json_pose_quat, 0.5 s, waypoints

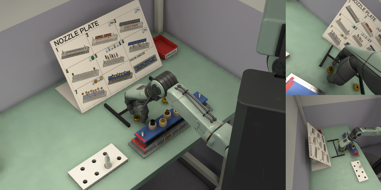R 336 476 29, 0 0 -100, 53 85 0, 24, tips 19 27 148, 20 86 150, 8 52 89, -13 48 80. Base. Camera -728 100 1235, 68 22 -70, 30 -96 -2
{"arm": {"position": [0.336, 0.476, 0.029], "rotation": [0.002, -0.273, -0.962, 0.000], "gripper": 0.024, "thumb": [0.019, 0.027, 0.148], "index": [0.020, 0.086, 0.150], "middle": [0.008, 0.052, 0.089], "ring": [-0.013, 0.048, 0.080]}, "base": [0.000, 0.000, 0.000]}

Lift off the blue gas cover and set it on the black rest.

{"arm": {"position": [0.336, 0.459, 0.141], "gripper": 0.023, "thumb": [0.019, 0.026, 0.149]}}
